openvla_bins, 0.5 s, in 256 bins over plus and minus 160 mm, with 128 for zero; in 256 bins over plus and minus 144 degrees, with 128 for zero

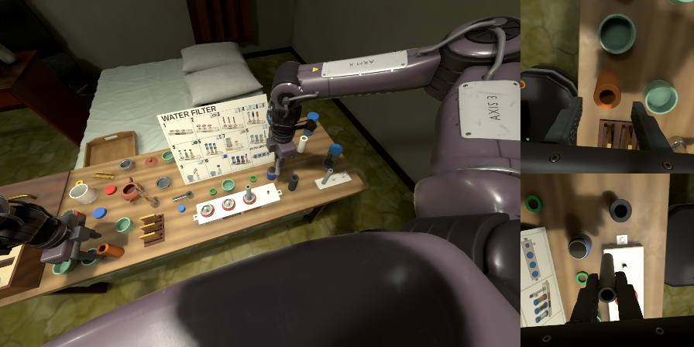R 66 -45 637, 1 54 84, 32 80 -51, 17. L -505 220 550, 0 55 84, -31 -80 52, 53. Base. Camera 1483, 0 -54 -84

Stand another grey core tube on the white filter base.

37 150 127 128 128 128 28 128 128 128 128 128 128 122 128 128 128
